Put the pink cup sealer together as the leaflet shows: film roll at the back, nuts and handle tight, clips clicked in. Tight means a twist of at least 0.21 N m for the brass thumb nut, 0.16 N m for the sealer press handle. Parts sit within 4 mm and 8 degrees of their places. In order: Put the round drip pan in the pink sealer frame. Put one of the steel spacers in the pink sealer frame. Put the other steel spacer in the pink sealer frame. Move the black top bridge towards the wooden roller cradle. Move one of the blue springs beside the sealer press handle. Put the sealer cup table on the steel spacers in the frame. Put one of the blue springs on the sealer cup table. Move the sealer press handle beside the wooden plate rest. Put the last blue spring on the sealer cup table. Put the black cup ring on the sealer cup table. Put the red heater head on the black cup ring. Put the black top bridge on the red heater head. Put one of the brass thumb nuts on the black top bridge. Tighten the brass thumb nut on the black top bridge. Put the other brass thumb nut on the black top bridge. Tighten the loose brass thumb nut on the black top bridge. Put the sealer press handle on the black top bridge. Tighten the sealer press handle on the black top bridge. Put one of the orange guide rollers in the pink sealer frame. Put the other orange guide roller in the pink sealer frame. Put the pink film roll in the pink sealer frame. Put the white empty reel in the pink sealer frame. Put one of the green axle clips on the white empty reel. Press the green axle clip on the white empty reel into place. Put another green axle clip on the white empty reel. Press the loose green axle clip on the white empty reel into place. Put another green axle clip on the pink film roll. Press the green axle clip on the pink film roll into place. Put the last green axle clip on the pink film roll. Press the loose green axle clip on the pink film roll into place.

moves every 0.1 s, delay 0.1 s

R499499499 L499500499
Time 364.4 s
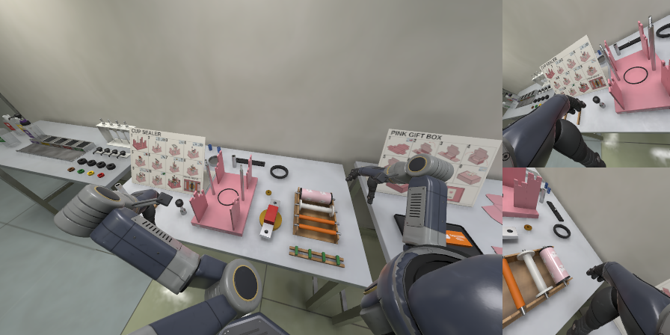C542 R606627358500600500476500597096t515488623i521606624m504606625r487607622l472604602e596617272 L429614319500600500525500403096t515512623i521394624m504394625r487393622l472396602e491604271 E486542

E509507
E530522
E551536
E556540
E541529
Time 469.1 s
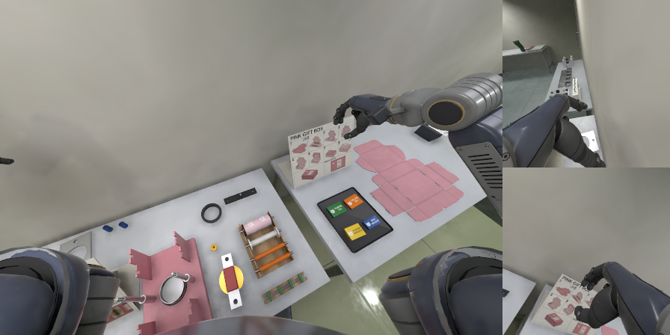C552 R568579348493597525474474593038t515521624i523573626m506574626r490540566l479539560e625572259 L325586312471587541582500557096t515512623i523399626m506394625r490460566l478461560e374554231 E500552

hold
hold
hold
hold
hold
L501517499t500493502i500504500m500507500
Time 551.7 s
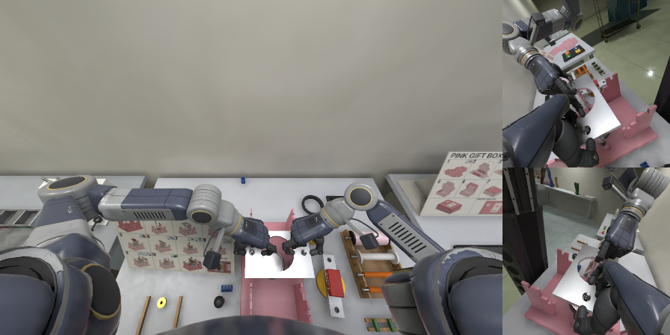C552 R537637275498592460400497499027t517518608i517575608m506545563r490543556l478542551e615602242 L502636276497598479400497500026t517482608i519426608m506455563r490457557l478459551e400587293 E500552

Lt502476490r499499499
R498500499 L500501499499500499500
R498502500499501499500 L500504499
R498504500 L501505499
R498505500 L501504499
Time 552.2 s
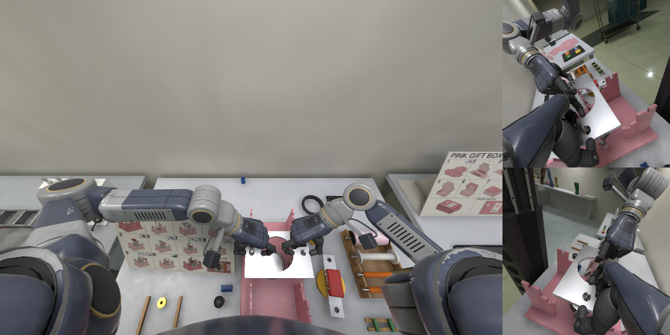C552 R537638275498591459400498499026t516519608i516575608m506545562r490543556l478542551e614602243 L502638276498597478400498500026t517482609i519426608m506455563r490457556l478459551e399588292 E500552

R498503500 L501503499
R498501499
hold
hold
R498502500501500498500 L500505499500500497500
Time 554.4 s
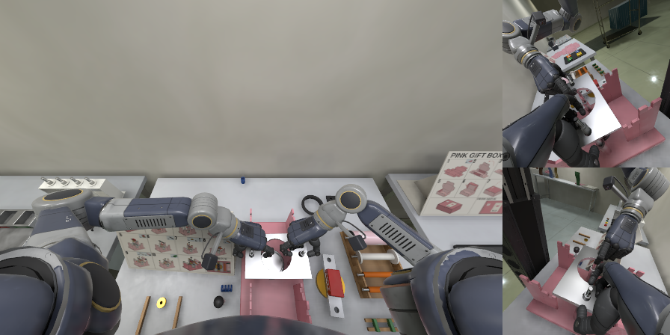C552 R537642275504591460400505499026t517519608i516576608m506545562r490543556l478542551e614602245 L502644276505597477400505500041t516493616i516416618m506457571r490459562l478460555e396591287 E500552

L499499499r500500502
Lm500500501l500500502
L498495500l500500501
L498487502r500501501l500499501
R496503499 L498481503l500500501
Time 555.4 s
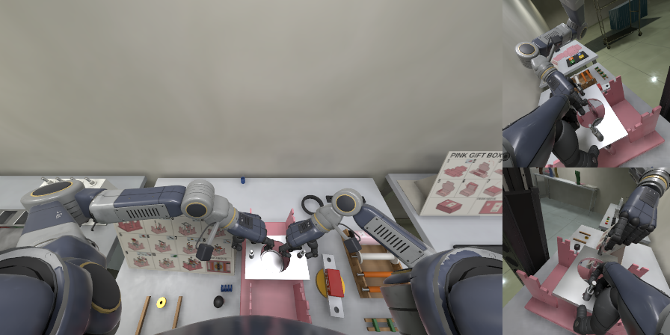C552 R537649275505591460400505499026t517519608i516575608m506545562r490543556l478542551e612604244 L501631279505597477400505500041t515491617i515415618m506457574r490460566l478461559e395585290 E500552

R496517500 L498487502l501500500
R496517500
R496516500
R496515500
R496513500501500501500
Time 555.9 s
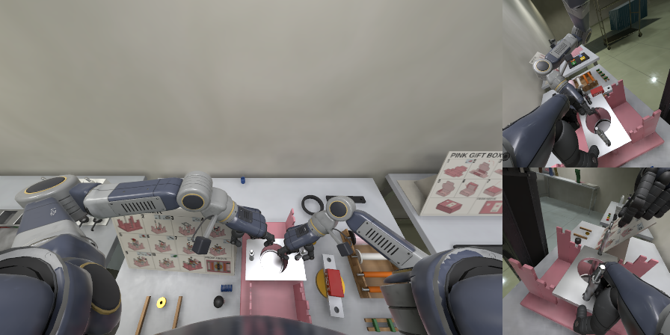C552 R537659275504591460400505499026t517519608i516575608m506545562r490543556l478542551e611606243 L501627280504597477400505500041t515491617i515415618m506457574r490460566l479461559e395584291 E500552

R496509500501500502500
R496506500500501503500
R497505500500501503500
R497504500500500502500
R497504500501500502500
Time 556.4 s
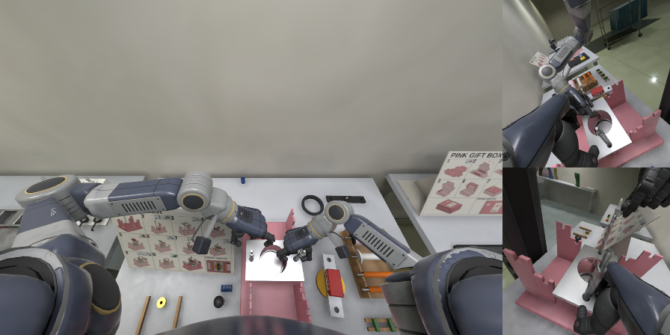C552 R537664275500592460400500499026t517519609i516575608m506545562r490543556l478542551e610607241 L501627280504597477400505500041t515491617i515415618m506457574r490460566l479461559e395584291 E500552

R497503500
hold
hold
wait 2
L498500499
L497500499
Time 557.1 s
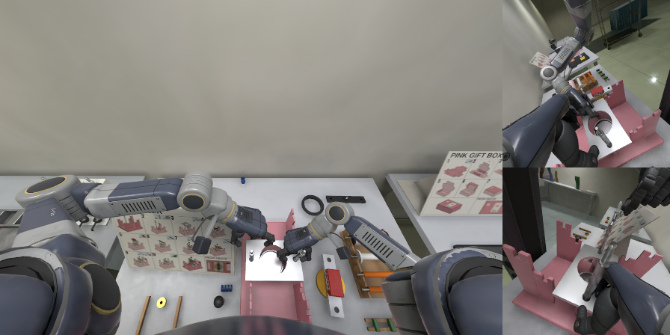C552 R536664276498592461400498499026t517519609i516575608m506545562r490543556l478542551e610607240 L501627280504597477400505500041t515491617i515415618m506457574r490460566l479461559e395584291 E500552

hold
hold
hold
R498500499500500500500t500512496i502489497 L490489509501495499500e489490492
R498499499t500499500i500499500 L480478519503490499500
Rt500498500i500501500 L471475526504485500500
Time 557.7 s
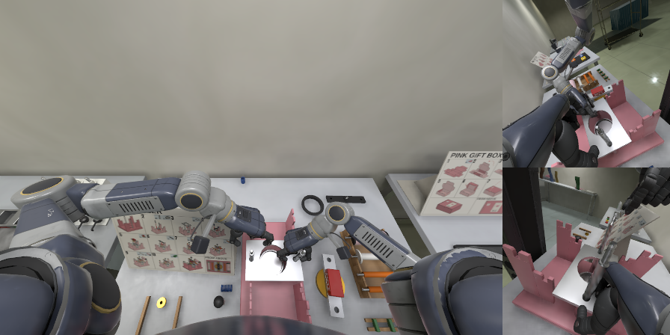C552 R536664275498592461400497499026t517519609i516575608m506545562r490543556l478542551e610607240 L498624283506598479400505495041t515491617i515415618m506457574r490460566l479461559e390580287 E500552

R498496499t499497500i499503500 L466476530505482500500
R500482504t498498499i499505501 L464477532505480499500
R501467509t499493504i499508508m500499503r500499502l500499501 L464477533505480499500
R501455508t499492508i499505508m500499507r500498504l501498505 L465477533505481500500e483486465
R500449505500501500500t500494507i500505507m500499509r500499503l500499503 L465477533505481500500e487484469
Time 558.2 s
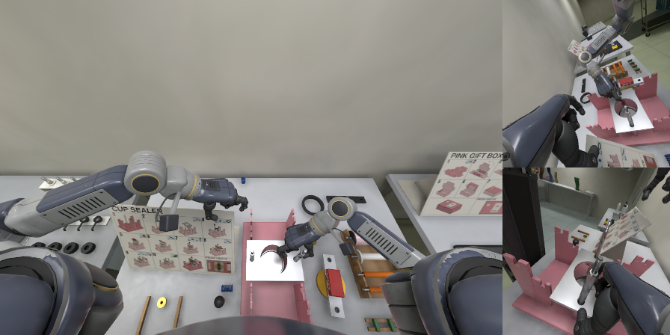C552 R537654278498592461400498499037t515512611i515583613m506544564r490542557l478541552e612605243 L480611301513599491408509462041t515491617i515415618m506457574r490460566l479461559e378573265 E500552

R497449507500505500500t500499504i500502503r500499506l501498503 L465477533505480500500e491487473
R494454513499511500500t500500502m500500505l501498503 L466476532505480500500
R490473521499518501500r500499505e501497508 L466476532505481500500
R487492527499522501500l500500502e496503503 L465477533505481500500
R487502530498525501500m500500501l500500501 L466477533505480500500
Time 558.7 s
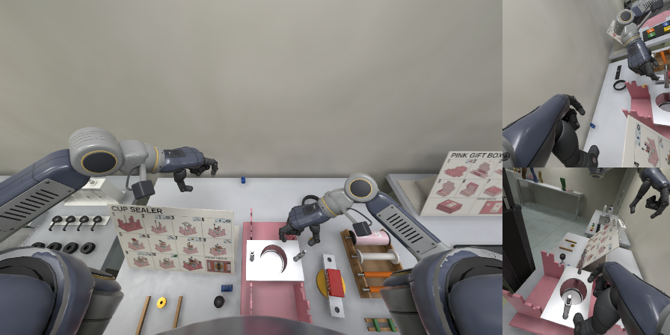C552 R533633286490592462402497519041t515508617i515586618m506543574r490540565l479538558e614603247 L461598320514599505428514432041t515491617i515415618m506457574r490460566l479461559e374567253 E500552

R487505531499525501500l500500501 L466477533505480499500
R486506530499525500500l500500501 L466477533505480500500
R486506529499525500500 L466477532505480500500e499484499
R486506530500525501500l500501501 L468477531505481500500e499483501
R486506529500525501500 L471479528505483500500e500486503
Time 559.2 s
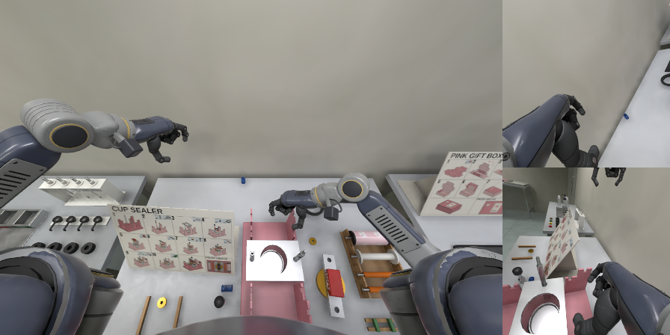C552 R525636304472590468421498562041t515508617i515585618m506543574r490540566l479539559e608610248 L442586339510598519459521412041t515491617i515415618m506457574r490460566l479461559e373560251 E500552

R486506529500526500500 L478484522504487500500e501489505
R486506529500526500500 L484489515503491500500e500492502
R485505529500525501500 L492494507502495500500
R485505529500525501500
R486506529500525501500
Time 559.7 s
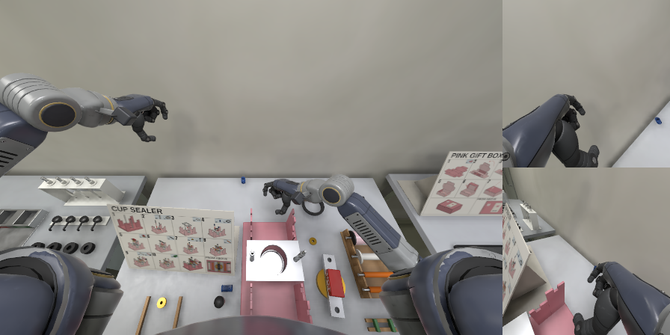C552 R516639321459589483458498591041t515508617i515585618m506543574r490540566l479539560e598619251 L433579348507596525476526407041t515491617i515415618m506457574r490460566l479461559e374555252 E500552

R486506529500525500500
R485506529500526500500
R485506529501526501500
R485507529501525501500
R485507528500525500500e475503525
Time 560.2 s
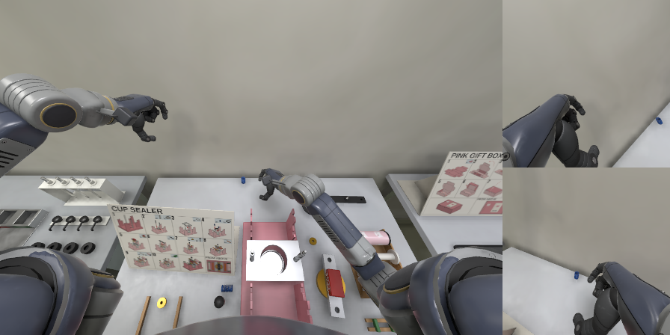C552 R508642338454588503505499600041t515508617i515585618m506543574r490540566l479539560e578628257 L433579348506596526475526407041t515491617i515415618m506457574r490460566l479461559e374555252 E500552

R485507528501526500500e481497533 L501499499
R485506529502526501500e482493538
R485506529501525501500
R484505529501525501500
R484504529501525501500
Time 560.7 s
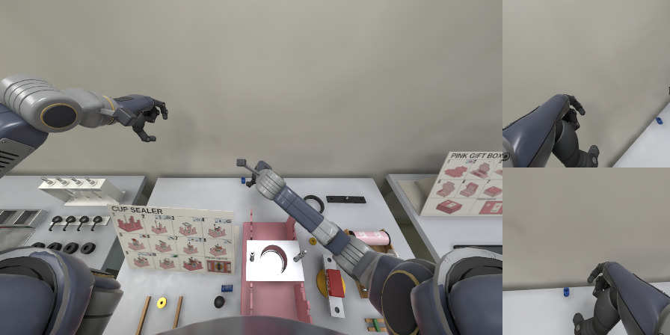C552 R499646355459588524550499587041t515508617i515585618m506543574r490540566l479539560e567624277 L433580348506596526475526407041t515491617i515415618m506457574r490460566l479461559e374556252 E500552

R484504529501525501500
R485504528501524501500
R486504525501522501500
R489502519501518501500
R492501513501512501500
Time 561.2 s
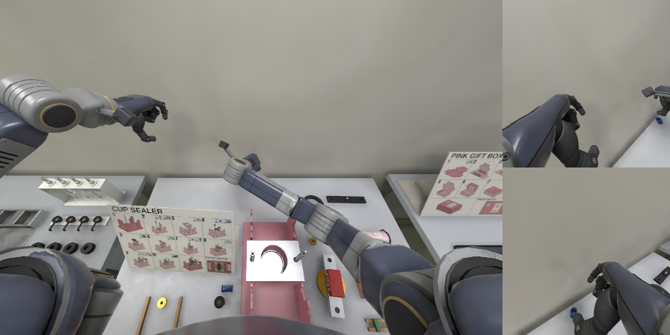C552 R491649371472587541582499557041t515508617i515585618m506543574r490540566l479539560e547614293 L433580348506596526475526407041t515491617i515415618m506457574r490460566l479461559e374555251 E500552

R497500506500506501500
hold
hold
hold
R501500499
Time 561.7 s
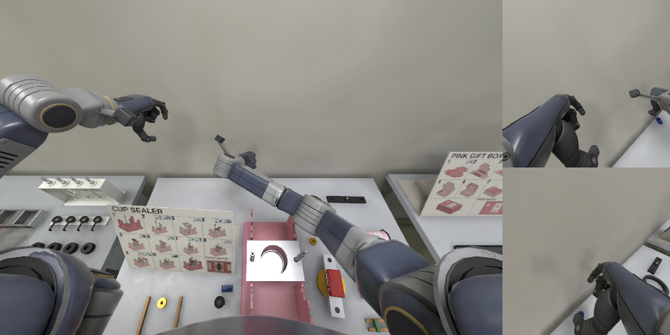C552 R489649374475587543587500550041t515508617i515585618m506543574r490540566l479539560e544612295 L433580348506596526475526407041t515491617i515415618m506457574r490460566l479461559e374555252 E500552

hold
R501500499 L502499499
R502500499 L503499498
L503499498
R502500499
hold
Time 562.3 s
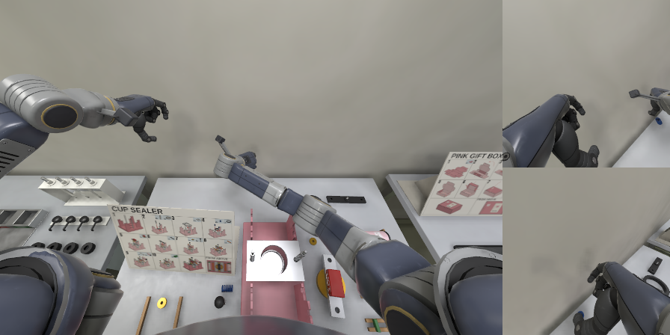C552 R490650374475587543586500550041t515508617i515585618m506543574r490540566l479539560e544613295 L433580348507596526475526407041t515491617i515415618m506457574r490460566l479461559e374555252 E500552

hold
Ri500501501
Rt500496503i501505504m500501510
Rt501489506i504512507m499511532
Rt497484506i505514506m499540547
Rt500486503i506510503m500553539
Rt502492500i505505500m501545517
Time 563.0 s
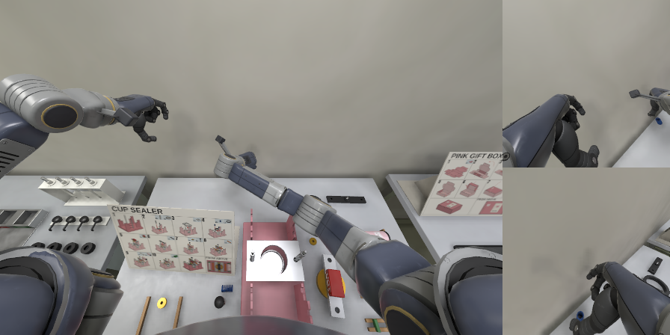C552 R490650374475587543586500550074t514494624i519601625m505566617r490540566l479539560e544613295 L433580348507596526475526407041t515491617i515415618m506457574r490460566l479461559e374555252 E500552

Rt501496499i504504499m501526502
Rm501514499
hold
Re501496504
Re504492509
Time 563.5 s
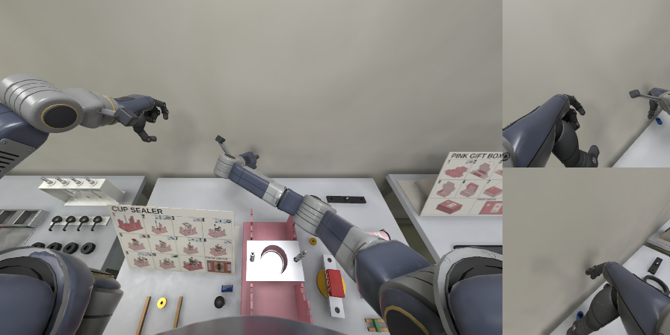C552 R490650374475587543586500550096t515488623i524606624m506606625r490540566l479539560e545612295 L433580348507596526475526407041t515491617i515415618m506457574r490460566l479461559e374555252 E500552

R501499499e506488512
Re507486514
Re507484514
Re506484514
Re504483513
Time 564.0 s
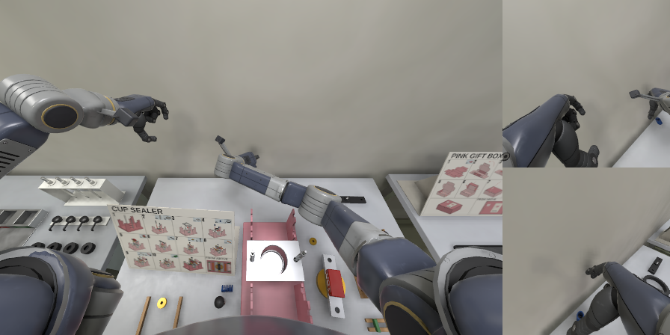C552 R490650373475587543586500550096t515488623i524606624m506606625r490540566l479539560e548605302 L433580348507596526475526407041t515491617i515415618m506457574r490460566l479461559e374556252 E500552

R501499499500500500500
hold
hold
hold
R502516499t500511501i500493501m500492500e498502499
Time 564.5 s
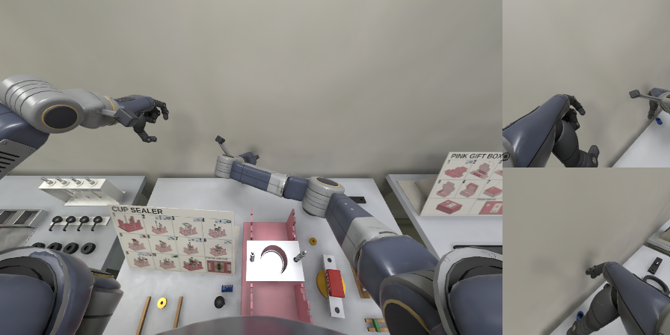C552 R490650373475587543586500550096t515488623i524606624m506606625r490540566l479539560e549603304 L433580348507596526475526407041t515491617i515415618m506457574r490460566l479461559e374556252 E500552

R502534499t500516501i500488501m500487500e495507495
R502544499t500515501i500487501m500487501e490510492
R502544499t500512500i500489500m500487500e488509491
R502536498t500512500i500489500m500488500
R502525498t500507500i500490500m500488500
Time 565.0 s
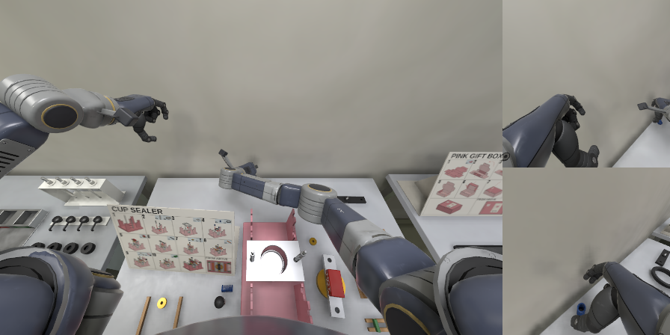C552 R490671373475587543586500550063t515509624i524587626m506587625r490540566l479539560e544607300 L433580348506596526475526407041t515491617i515415618m506457574r490460566l479461559e374555252 E500552

R501512499t500506500i500496500m500495500
R501503499i500496500m500495500
Rt500504500m500498500
Rt501516498i499491499m500491498r500500498l500500498
Rt500504500i500497500m500497500r499500500l501500500
